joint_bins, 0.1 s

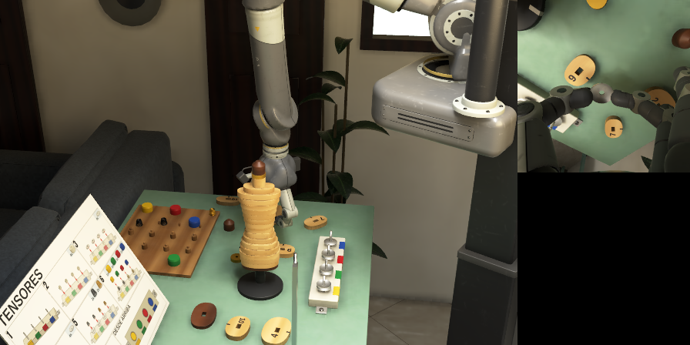R joints -29 63 -11 120 102 13 -62, 424 118 71, -1 1 -100, 92 -39 -1, 22, tips 0 -26 157, 30 100 175, 0 19 159, -30 99 175. Torso joints 972. Base. Camera -519 1336 981, 56 -69 -45, -78 -63 -1

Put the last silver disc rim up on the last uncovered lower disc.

118 130 120 133 139 138 111 12 128 128 128 128 128 128 128 128 128 128 128 128 128 128 128 128
